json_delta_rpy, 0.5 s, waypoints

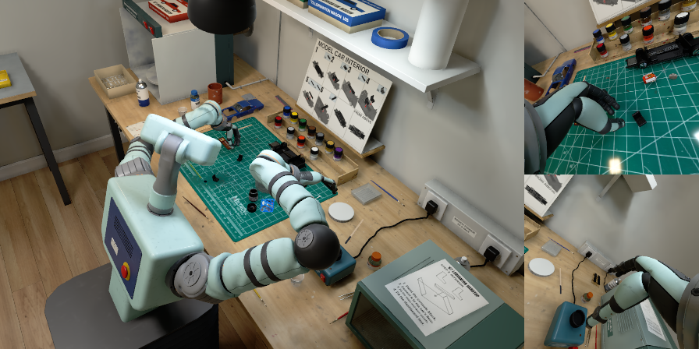R 504 -157 1063, 30 -11 -95, 89 -32 32, 81, tips 13 -10 103, 18 89 104, 3 90 105. L 569 416 840, 4 -32 -95, -85 -50 14, 16, tips 13 -25 105, 20 -54 105, 5 -54 105. Base. Camera -112 -786 1889, 43 62 -66, 84 -54 3

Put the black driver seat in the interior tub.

{"right": {"position": {"x": 0.3, "y": -0.3, "z": -0.2}, "thumb": {"thumb_x": 0.0, "thumb_y": 0.1, "thumb_z": 0.0}}, "left": {"position": {"x": 11.7, "y": -27.7, "z": -29.3}, "rotation": {"roll": 0.1, "pitch": 0.5, "yaw": -2.1}, "thumb": {"thumb_x": 0.3, "thumb_y": 0.7, "thumb_z": -0.3}, "index": {"index_x": 0.2, "index_y": 0.1, "index_z": 0.1}, "middle": {"middle_x": 0.0, "middle_y": -0.6, "middle_z": 0.0}}, "base": {"forward": 0.0, "left": 0.1, "turn_left": 0.0}}
